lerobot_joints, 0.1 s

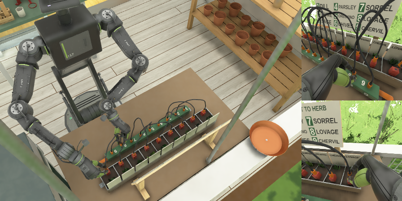R joints 72 36 -81 59 91 -31 36, 696 -185 928, 9 61 -79, 99 -14 0, 1, tips 14 35 124, 16 58 125, 7 45 63, -11 43 56, -22 42 51. L joints 72 9 -97 81 21 -76 147, 602 -42 885, 43 -43 -79, -70 -71 0, 1, tips 16 -36 124, 16 -58 126, 6 -45 62, -10 -43 56, -22 -42 51. Torso joints 443. Base. Camera 1132 -246 2206, -43 31 -85, 56 83 3
{"right_j1.pos": 72.2, "right_j2.pos": 36.5, "right_j3.pos": -81.0, "right_j4.pos": 59.3, "right_j5.pos": 91.2, "right_j6.pos": -30.9, "right_j7.pos": 36.2, "right_grip.pos": 1, "right_thumb_x.pos": 13.7, "right_thumb_y.pos": 35.4, "right_thumb_z.pos": 124.2, "right_index_x.pos": 16.1, "right_index_y.pos": 57.8, "right_index_z.pos": 125.4, "right_middle_x.pos": 6.8, "right_middle_y.pos": 44.8, "right_middle_z.pos": 62.7, "right_ring_x.pos": -10.6, "right_ring_y.pos": 43.1, "right_ring_z.pos": 55.9, "right_little_x.pos": -22.1, "right_little_y.pos": 41.6, "right_little_z.pos": 50.7, "left_j1.pos": 72.1, "left_j2.pos": 8.7, "left_j3.pos": -97.5, "left_j4.pos": 80.9, "left_j5.pos": 21.3, "left_j6.pos": -75.6, "left_j7.pos": 146.7, "left_grip.pos": 1, "left_thumb_x.pos": 15.6, "left_thumb_y.pos": -35.7, "left_thumb_z.pos": 124.3, "left_index_x.pos": 15.6, "left_index_y.pos": -58.1, "left_index_z.pos": 126.2, "left_middle_x.pos": 6.5, "left_middle_y.pos": -44.7, "left_middle_z.pos": 62.4, "left_ring_x.pos": -10.0, "left_ring_y.pos": -43.1, "left_ring_z.pos": 55.9, "left_little_x.pos": -21.9, "left_little_y.pos": -41.9, "left_little_z.pos": 51.0, "t1.pos": 442.9, "forward.pos": 0.0, "left.pos": 0.0, "turn_left.pos": 0.0}

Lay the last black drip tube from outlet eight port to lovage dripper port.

{"right_j1.pos": 71.9, "right_j2.pos": 36.2, "right_j3.pos": -80.9, "right_j4.pos": 58.8, "right_j5.pos": 91.1, "right_j6.pos": -30.5, "right_j7.pos": 35.8, "right_grip.pos": 0, "right_thumb_x.pos": 19.0, "right_thumb_y.pos": 48.7, "right_thumb_z.pos": 120.1, "right_index_x.pos": 17.9, "right_index_y.pos": 44.6, "right_index_z.pos": 120.4, "right_middle_x.pos": 6.8, "right_middle_y.pos": 44.8, "right_middle_z.pos": 61.9, "right_ring_x.pos": -10.6, "right_ring_y.pos": 43.1, "right_ring_z.pos": 55.0, "right_little_x.pos": -21.5, "right_little_y.pos": 41.2, "right_little_z.pos": 51.4, "left_j1.pos": 71.8, "left_j2.pos": 8.4, "left_j3.pos": -97.8, "left_j4.pos": 79.5, "left_j5.pos": 21.0, "left_j6.pos": -74.4, "left_j7.pos": 146.6, "left_grip.pos": 0, "left_thumb_x.pos": 18.6, "left_thumb_y.pos": -64.7, "left_thumb_z.pos": 111.2, "left_index_x.pos": 21.6, "left_index_y.pos": -27.1, "left_index_z.pos": 111.2, "left_middle_x.pos": 6.4, "left_middle_y.pos": -44.8, "left_middle_z.pos": 62.3, "left_ring_x.pos": -10.1, "left_ring_y.pos": -43.3, "left_ring_z.pos": 55.7, "left_little_x.pos": -21.5, "left_little_y.pos": -41.9, "left_little_z.pos": 51.0, "t1.pos": 443.1, "forward.pos": 0.0, "left.pos": 0.0, "turn_left.pos": 0.0}
